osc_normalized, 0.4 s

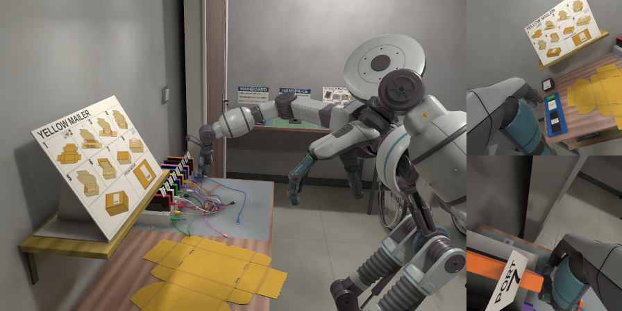R 726 -675 24, 25 45 -86, -33 -79 -51, 0, tips 24 50 134, 28 65 136, 9 55 81. L 456 449 479, 0 0 -100, -100 0 0, 119, tips 21 14 152, 30 -130 154, 6 -130 154. Base. Camera 730 1137 825, -9 -93 -35, -100 9 2

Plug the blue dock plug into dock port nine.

[-0.037, 0.007, 0.005, 0.000, 0.000, 0.000, 0.84, -0.013, -0.147, 0.046, -0.025, 0.144, 0.045, 0.000, -0.001, 0.045, 0.000, 0.000, 0.000, 0.000, 0.000, 0.000, -1.00, 0.000, 0.000, 0.000, 0.000, 0.000, 0.000, 0.000, 0.000, 0.000, 0.001, 0.000, 0.002]
